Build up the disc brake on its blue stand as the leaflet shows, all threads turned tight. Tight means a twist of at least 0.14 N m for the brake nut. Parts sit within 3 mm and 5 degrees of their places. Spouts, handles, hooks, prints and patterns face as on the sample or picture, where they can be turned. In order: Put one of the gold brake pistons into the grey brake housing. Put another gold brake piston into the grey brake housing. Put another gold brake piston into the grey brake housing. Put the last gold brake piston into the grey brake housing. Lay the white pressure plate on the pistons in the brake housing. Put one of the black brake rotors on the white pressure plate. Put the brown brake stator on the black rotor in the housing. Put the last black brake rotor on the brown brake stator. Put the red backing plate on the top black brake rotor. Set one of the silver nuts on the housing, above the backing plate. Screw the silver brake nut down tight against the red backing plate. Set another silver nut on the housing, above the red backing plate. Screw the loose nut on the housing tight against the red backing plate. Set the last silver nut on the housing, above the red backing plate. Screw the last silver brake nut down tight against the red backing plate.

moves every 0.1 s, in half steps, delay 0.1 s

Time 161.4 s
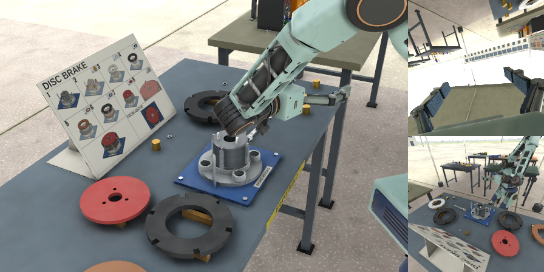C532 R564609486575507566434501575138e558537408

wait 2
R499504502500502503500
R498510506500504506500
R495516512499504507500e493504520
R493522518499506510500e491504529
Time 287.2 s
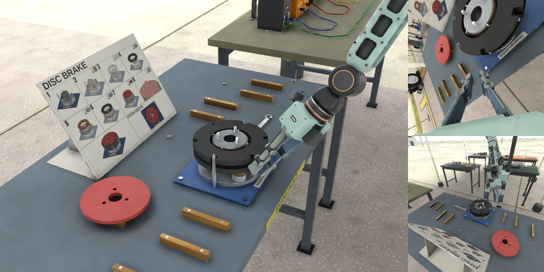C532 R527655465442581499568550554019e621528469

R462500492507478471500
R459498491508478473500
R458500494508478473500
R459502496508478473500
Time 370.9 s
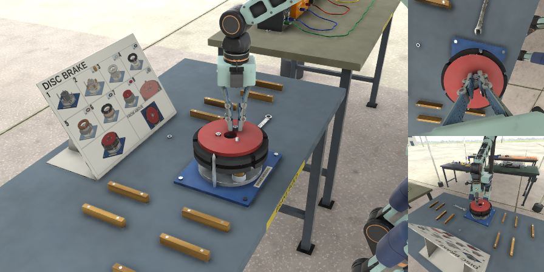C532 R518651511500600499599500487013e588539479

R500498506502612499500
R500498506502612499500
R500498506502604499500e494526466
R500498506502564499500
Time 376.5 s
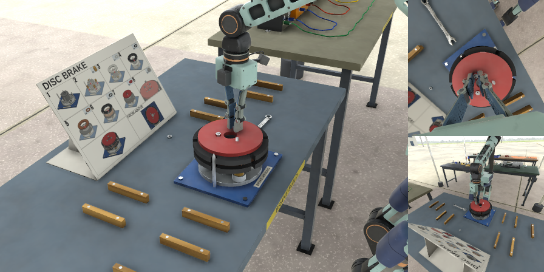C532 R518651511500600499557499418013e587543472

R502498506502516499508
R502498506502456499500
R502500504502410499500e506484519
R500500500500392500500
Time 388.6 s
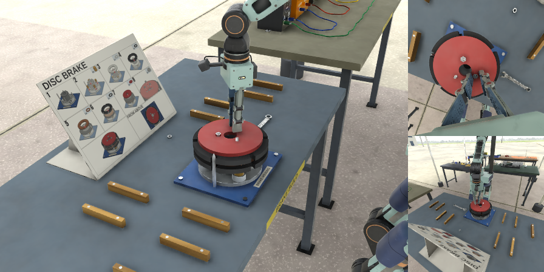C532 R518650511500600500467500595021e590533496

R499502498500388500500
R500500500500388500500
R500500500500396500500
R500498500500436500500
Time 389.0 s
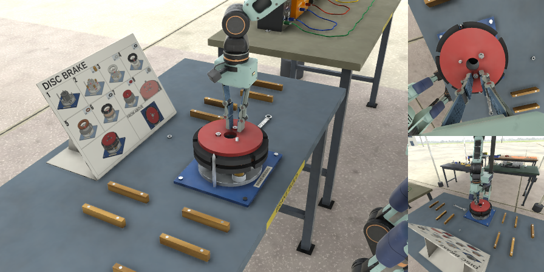C532 R518651511500600500408500539021e591532503

R500500500500476500500
hold
hold
R500500500500502500479
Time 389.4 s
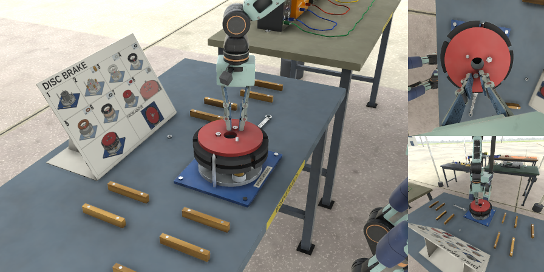C532 R518650511500600500401500510021e591532505

hold
hold
hold
hold
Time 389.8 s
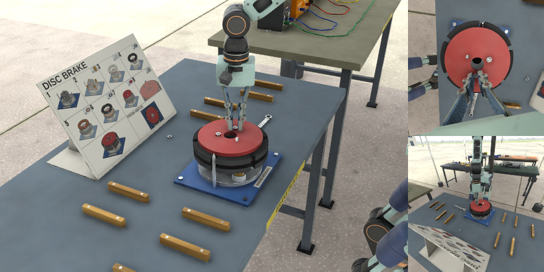C532 R518650511500600500401500511013e591532505

hold
R500500500500508500500
R500500500500544500500
R500500500500582500500e498500470
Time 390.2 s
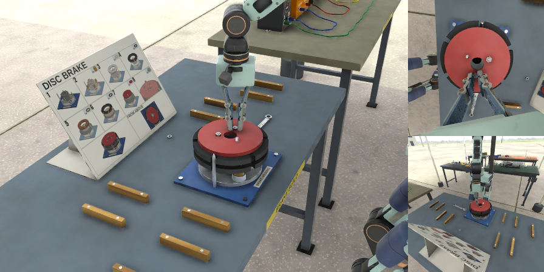C532 R518650511500600500402500518012e591532504

R500500500501602502500
R500500500501606502500
R498500501500606500500
R498500501500606500500
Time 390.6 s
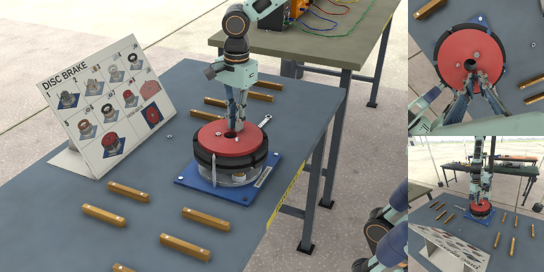C532 R518651511500600500432500574012e590533499

R499500503500604500500
R499500503501604502500
R497500503501606502500e497510462
R497500503500606500500
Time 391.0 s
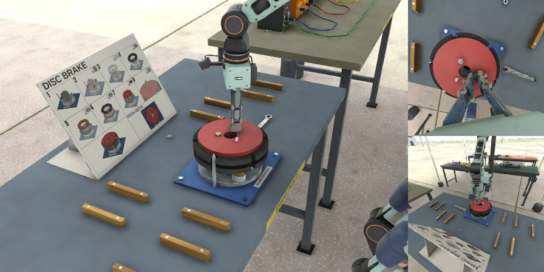C532 R518651511500600499515500599012e590534491

R497500503500606500500
R498500505500606500500
R498500505503606501500
R498498505503606501500
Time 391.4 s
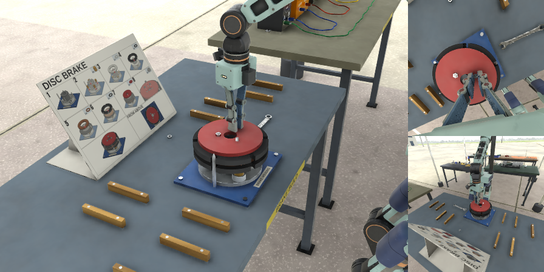C532 R518651511500600499575500566012e589536486

R498498505503606501500
R499498507503604501500e495518463
R500498506501604502500
R500498506501602502500
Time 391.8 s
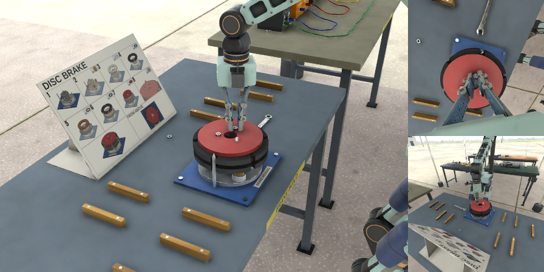C532 R518651510500600499600500493012e588539479

R500498506502582499500
R500498506502560499500
R500498506502548499500
R500498506502542499500
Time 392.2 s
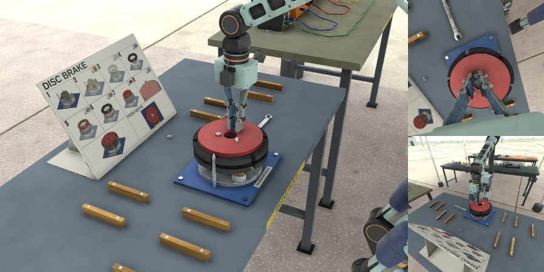C532 R518651511500600499577500436012e587542474

R500498506502538499500e497510484
R500498506500534500500
R500498506501522502500
hold
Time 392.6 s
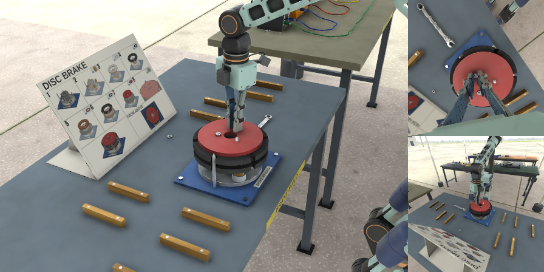C532 R518651511500600499556499417012e586544471

R502498506502502499500
hold
hold
R500498506502502499514
hold
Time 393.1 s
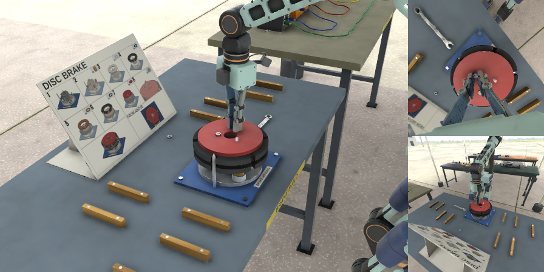C532 R518651511500600499554500416012e587544471

hold
hold
R502500499500492500500
R502500499500452500500
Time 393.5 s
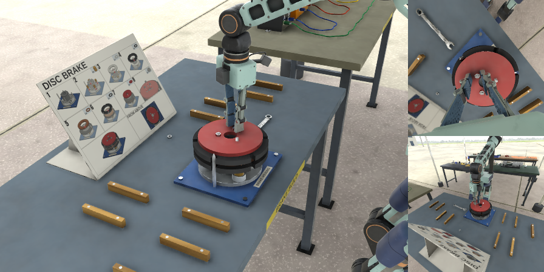C532 R518651511500600500553500415026e586544471

R502500499500412500500
R500502500500394500500e505480528
R500500500500390500500
R500500500500390500500
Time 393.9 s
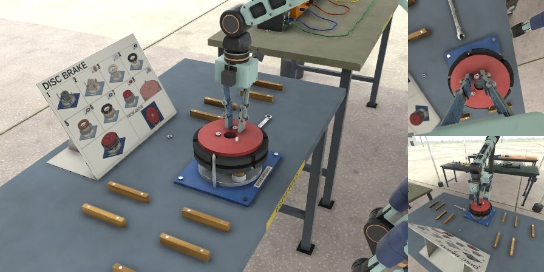C532 R518651511500600500589500455026e587541475

R500500500500390500500
R500500500501388502500
R500500500501390502500e506486530
R500500500500388500500
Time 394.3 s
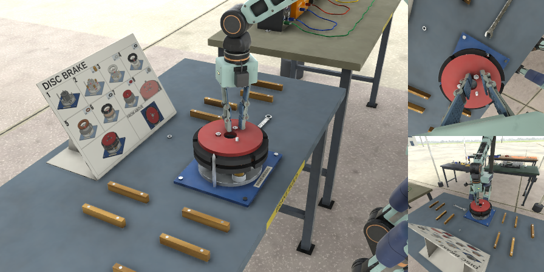C532 R518651511499600499593501536026e589537483

R500498500500396500500
R500480500500436500500
R501462502501476502500
R500450504501488508500
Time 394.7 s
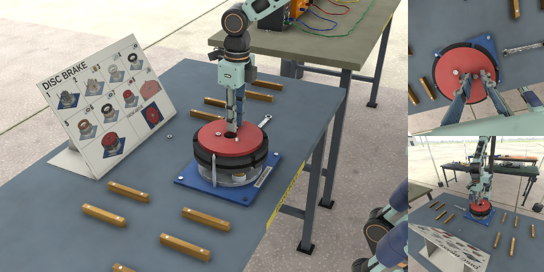C532 R518649511499600499549502587026e590534489

R498446512504486514500
R496452517504480520500
R490464524505476522500
R476476532504474524500
